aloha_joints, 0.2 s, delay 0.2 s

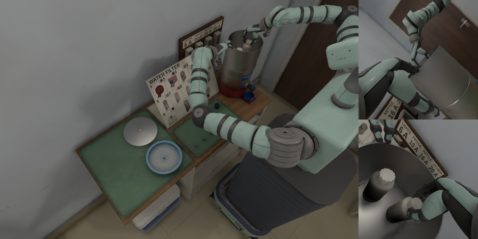R joints 83 78 -73 109 92 -71 70, 525 -258 1117, -1 0 -100, 99 11 -1, 23, tips 12 21 104, 18 56 105, 3 58 105. L joints 69 26 -45 71 131 -58 -39, 533 -85 1128, 2 -58 -81, -4 81 -58, 81, tips 13 10 103, 18 -84 106, 3 -89 105. Torso joints 324. Base. Camera 31 680 1870, 41 -37 -83, -67 -75 0
[1.200, 0.452, -0.781, 1.235, 2.290, -1.018, -0.676, 1.00, 0.013, 0.010, 0.103, 0.018, -0.084, 0.106, 0.003, -0.089, 0.105, 1.442, 1.359, -1.276, 1.900, 1.601, -1.243, 1.225, 0.28, 0.012, 0.021, 0.104, 0.018, 0.056, 0.105, 0.003, 0.058, 0.105, 0.324, 0.000, 0.000, 0.000]

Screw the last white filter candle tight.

[1.206, 0.453, -0.790, 1.234, 2.283, -1.020, -0.669, 0.85, 0.013, 0.011, 0.103, 0.017, -0.074, 0.107, 0.004, -0.089, 0.105, 1.646, 1.199, -1.476, 1.877, 1.690, -1.768, 2.225, 0.10, 0.015, 0.034, 0.101, 0.018, 0.048, 0.103, 0.003, 0.055, 0.104, 0.322, 0.000, 0.000, 0.000]
